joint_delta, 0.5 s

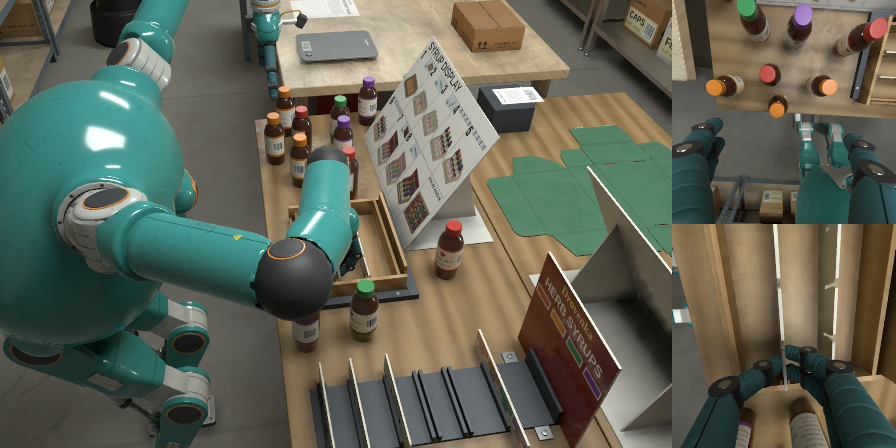R joints 122 74 -88 127 95 -75 80, 432 -152 58, 8 4 -100, 100 -1 8, 0, tips 0 -8 145, 12 6 146, -12 6 146. L joints 151 97 -90 127 -55 99 -27, 354 261 235, 0 0 -100, 0 -100 0, 126, tips 0 75 145, 12 -74 147, -12 -74 147. Torso joints 367. Base. Camera 291 -908 856, 13 73 -67, 99 -17 1

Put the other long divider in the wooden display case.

R483508499502488521493500t500521487i500483491m500484492 B500500500
